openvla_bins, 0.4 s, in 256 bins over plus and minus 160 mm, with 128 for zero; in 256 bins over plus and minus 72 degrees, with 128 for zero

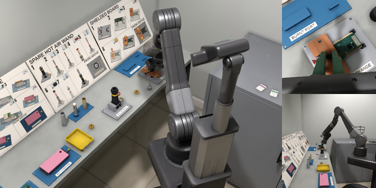R 60 -139 2092, -22 32 92, 90 -29 31, 13. Base. Camera 1385, 1 -72 -69

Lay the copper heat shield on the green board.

128 128 128 128 128 128 62 128 128 128
